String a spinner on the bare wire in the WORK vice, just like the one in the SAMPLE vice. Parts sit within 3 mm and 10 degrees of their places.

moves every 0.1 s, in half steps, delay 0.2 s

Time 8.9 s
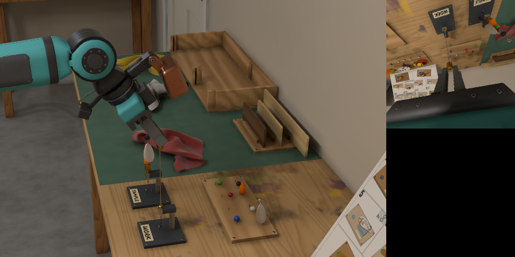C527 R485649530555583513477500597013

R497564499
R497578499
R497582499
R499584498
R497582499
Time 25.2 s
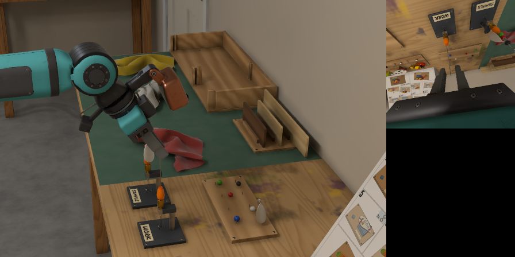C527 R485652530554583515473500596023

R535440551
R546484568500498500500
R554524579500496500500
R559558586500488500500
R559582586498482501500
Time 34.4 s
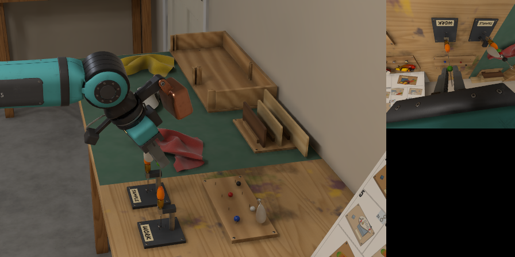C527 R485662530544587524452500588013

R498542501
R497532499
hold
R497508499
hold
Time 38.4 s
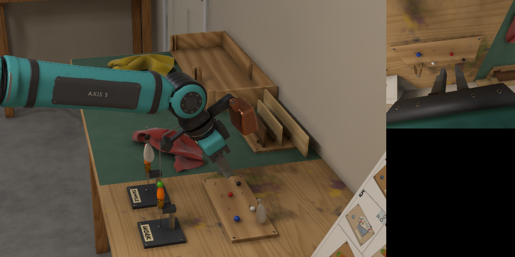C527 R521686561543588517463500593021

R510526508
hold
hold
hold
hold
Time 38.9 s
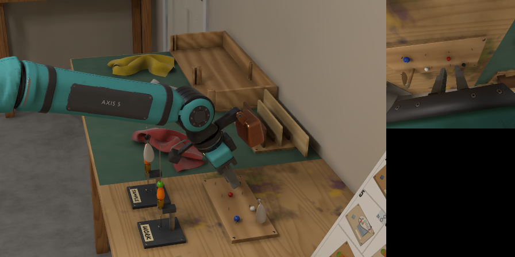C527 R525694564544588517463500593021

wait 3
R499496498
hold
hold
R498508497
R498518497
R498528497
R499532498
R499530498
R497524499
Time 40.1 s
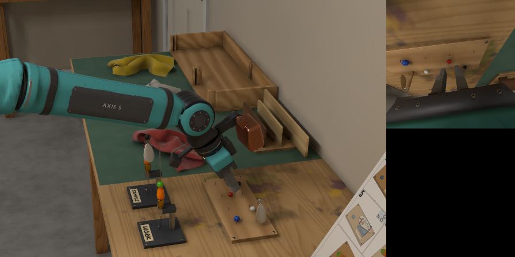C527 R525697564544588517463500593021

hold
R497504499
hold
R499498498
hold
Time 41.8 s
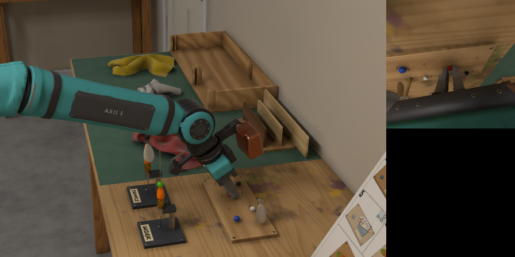C527 R525701564544588517463500593011

R496468498
R491440494
R482418484502502499500
R465400470
R448390456500504500500
R434388446500506500500
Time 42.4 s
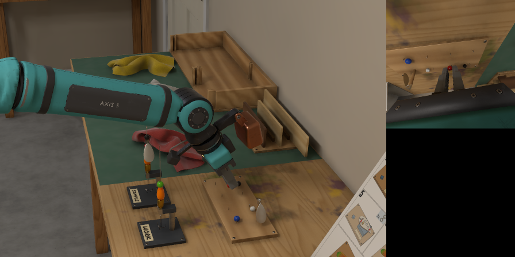C527 R524692563544588517463500593011

R427390439
R423394434500506500500
R421398430498506501500
R418400430499506503500
R416404429
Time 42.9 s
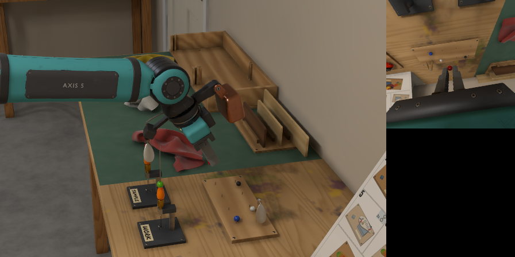C527 R511671552545588516466500594011

R414408428500504500500
R417414428500502500500
R422426435
R432442442
R448464456
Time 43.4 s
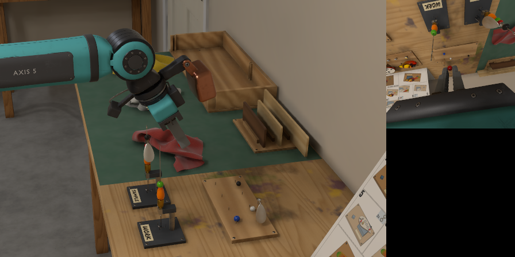C527 R495653538545588515469500595011

R461484468
R478496481
hold
R493498497
hold
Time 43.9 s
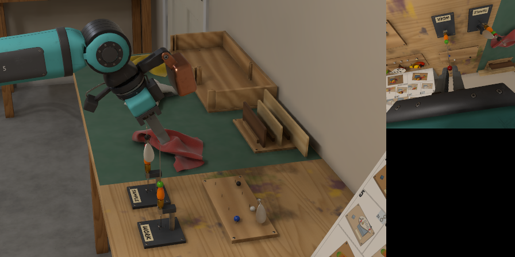C527 R486648530544588515469500595011

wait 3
R498498501
hold
hold
R498500501
R498504501
R497508502
R498510501
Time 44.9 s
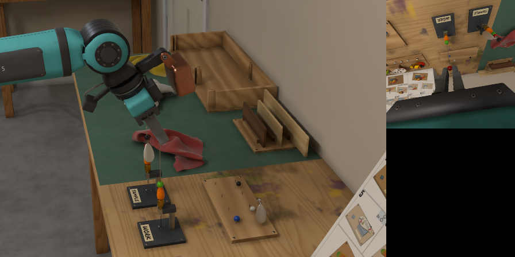C527 R486648530544588515469500595011

R497512499
R497512499
R497510499
hold
hold
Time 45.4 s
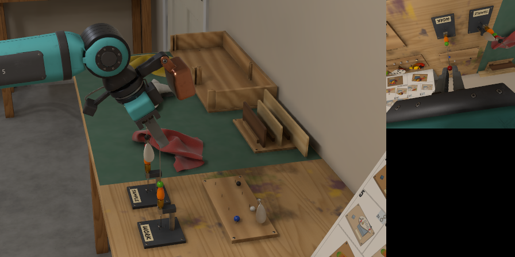C527 R486650530544588515469500595011

hold
hold
R497510499
R497524499
R497546499
R498560501
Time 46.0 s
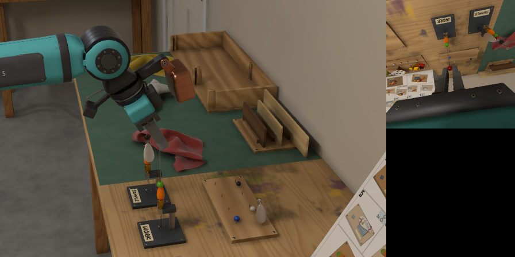C527 R486651530544588515469500595011

R497566499
R498564501
R497556499
R497548499
R497536499
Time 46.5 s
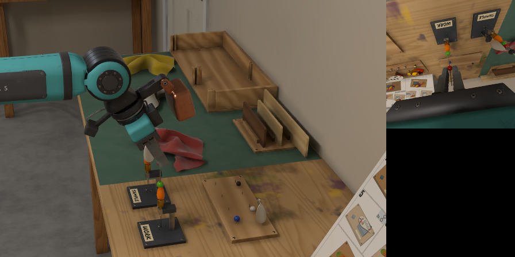C527 R486662530544588515469500595011

R497526499
R497516499
hold
hold
hold
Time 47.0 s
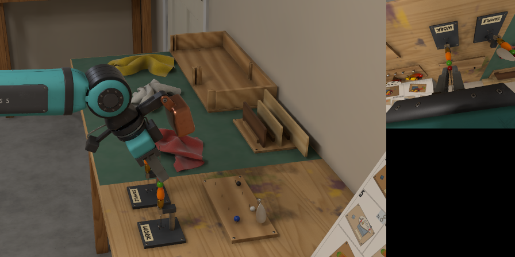C527 R486670530544588515469500595011

hold
R498498501500500500510
R498498501500500500507
hold
hold
hold
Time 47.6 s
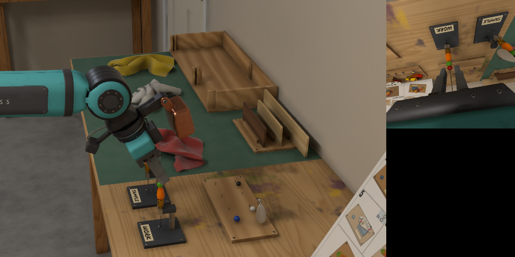C527 R486670530544588515469500595019

hold
R499482498
R499464498
R499434498500506500500
R503410501500514500500
R513398501500526500500
R527396504499536503500
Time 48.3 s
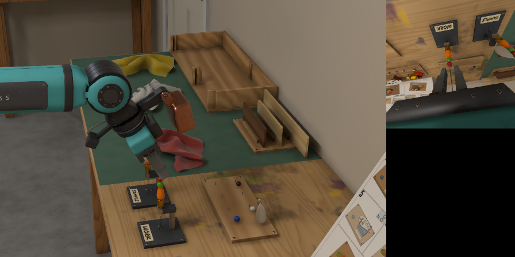C527 R486666530545588515469500595018

R545414506499542503500
R562434509501546502500
R573466511501548502500
R580490511501550502500
R578510512501552502500
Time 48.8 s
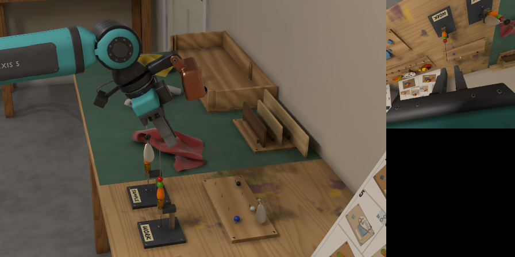C527 R492648531545589504491499600018

R577522510501552502500
R572532509501552502500
R569536509498552501500
R565542507499552503500
R563544508498550501500
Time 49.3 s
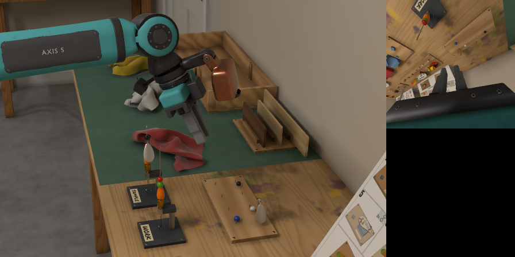C527 R508649533543590490527498596018

R561550507501550502500
R561552507501550502500
R561556507501552502500
R561562507499552503500
R561568507499550503500
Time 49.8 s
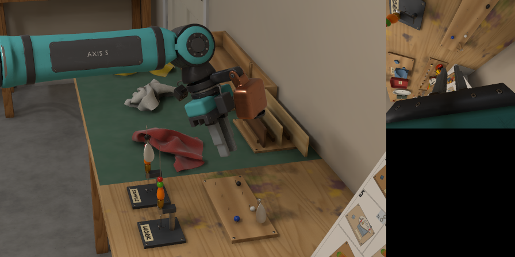C527 R521659535535590476558499581018

R559572508501548502500
R555574506501544502500
R547572505501538502500
R533564502500528500500
R520550501500520500500
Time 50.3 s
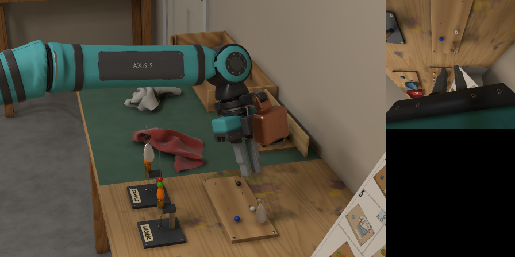C527 R533673537524591466582499557018

R507528500
R502514499
R499502498500502500500
hold
hold
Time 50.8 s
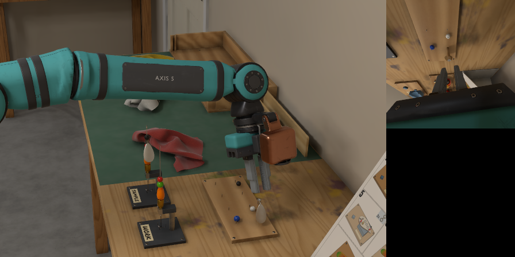C527 R538682538518591464590500544018

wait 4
R498496497
hold
hold
R499508498
R499520498
R499530498
R499534498
R497530499
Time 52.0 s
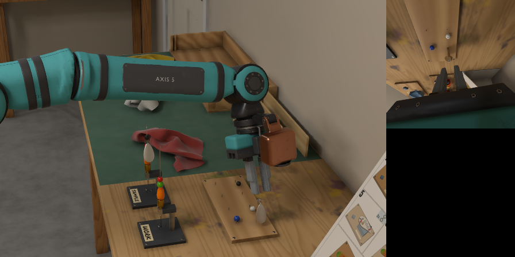C527 R538684537518591463590500544018

R497524499
R497514499
hold
hold
hold
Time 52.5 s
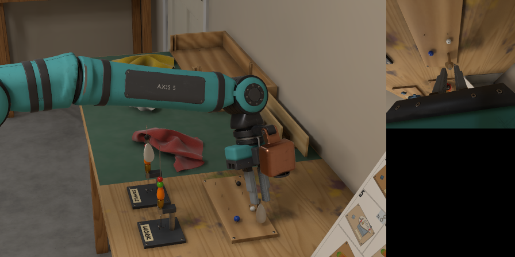C527 R538690537518591463590500544018

R499498498500500500482
hold
hold
hold
hold
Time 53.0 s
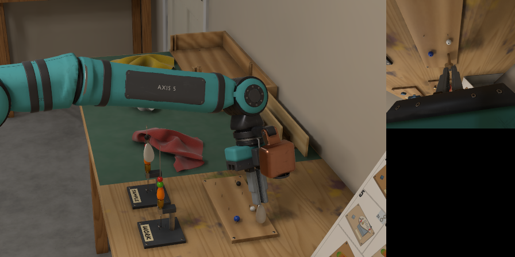C527 R538690538518591463590500544007

hold
R498484497
R498468497
R496442498
R491422497
R469408494
R447402490499500498500
R419402485496500498500
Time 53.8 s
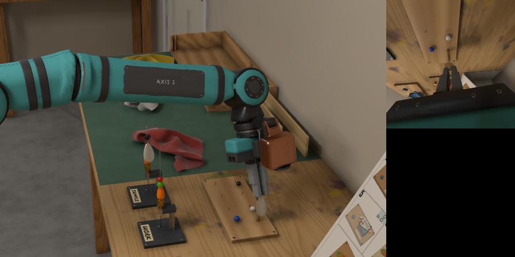C527 R538683537518591463590500544007

R403404482
R390410478494500499500
R385416477494500499500
R379422476494500499500
R378426477496500498500
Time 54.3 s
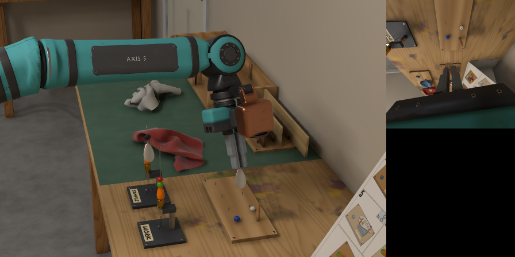C527 R523665535519590462590500544007

R375432476
R378440477
R389452479
R403466482
R428484486
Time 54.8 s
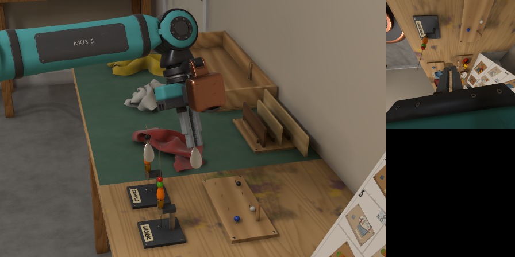C527 R499651531521589459590499545007

R448498492
R469504494
hold
hold
hold
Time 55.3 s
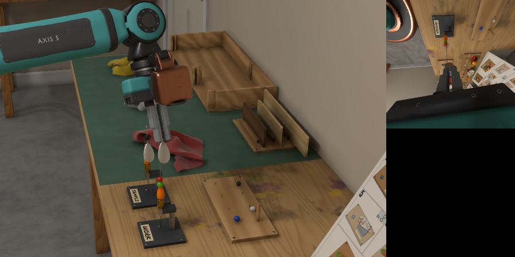C527 R485647528520589459590500544007

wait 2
R499502498
R497506499
R497508499
R497510499
R497510499
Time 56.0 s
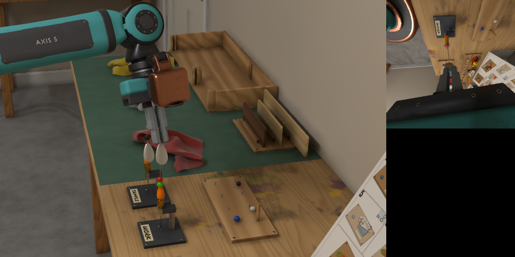C527 R485648528520589459590500544007

R499512498
hold
hold
hold
hold
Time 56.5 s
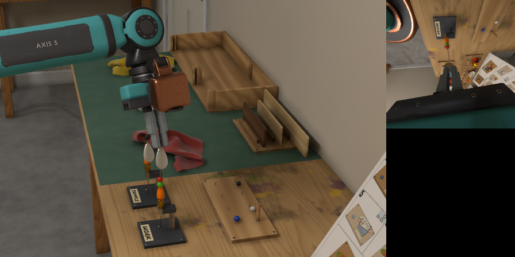C527 R485651528520589459590500544007

R497508499
R497520499
R497538499
R497550499
R497556499
R497554499
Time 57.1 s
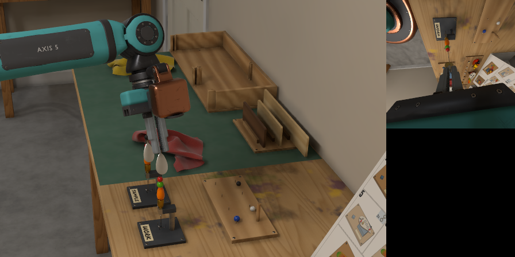C527 R485655528520589459590500544007

R497548499
R496540498
R499532498
R499524498
hold
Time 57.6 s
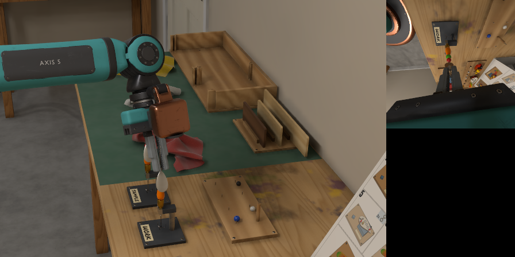C527 R485665528520589459590500544007

hold
R497500499
hold
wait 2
R497498499500500500514
hold
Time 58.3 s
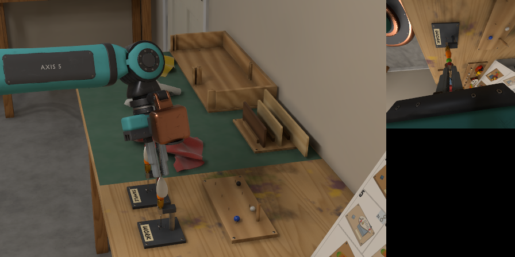C527 R485668528520589459590500544007

hold
hold
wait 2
R499484498
R499468498
R499442498
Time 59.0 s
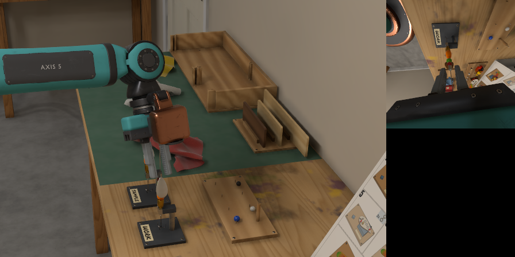C527 R485668528520589459590500544021

R499418498
R501396502500496500500
R503382505500490500500
R513390515500484500500
R526410528500480500500
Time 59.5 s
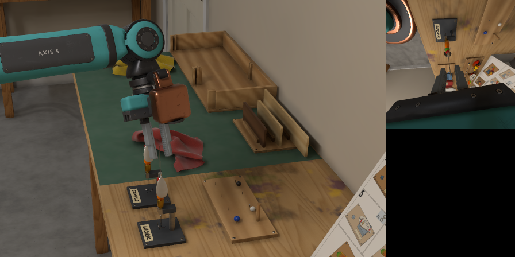C527 R485654528521589460589500545021

R543448546501476502500
R559484562501472502500
R572522574501466502500
R578546580501460502500
R577566578501454502500
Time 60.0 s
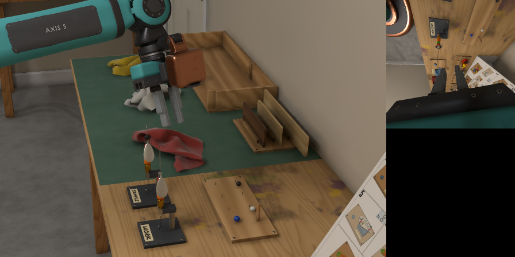C527 R492641536525590464581501558021

R573576576501452502500
R568582572503452501500
R564586570503452501500
R563588568503452501500
R562592567503450501500
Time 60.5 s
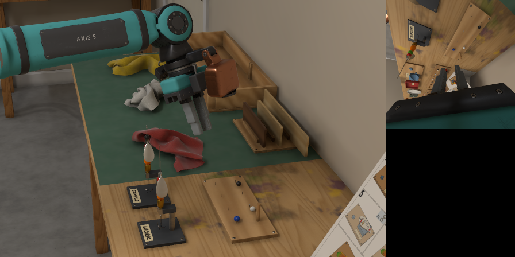C527 R508655551534590473560502580021

R562598567503450501500
R564602565503452501500
R562604562503456501500
R558602560504460502500
R549594551503468501500
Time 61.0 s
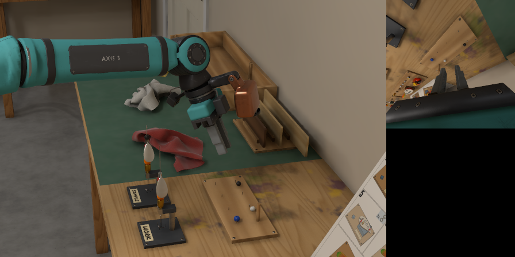C527 R520674565539591486530502595021

R539580543503474501500
R527562530502482499500
R518546519502488499500
R510526510
hold
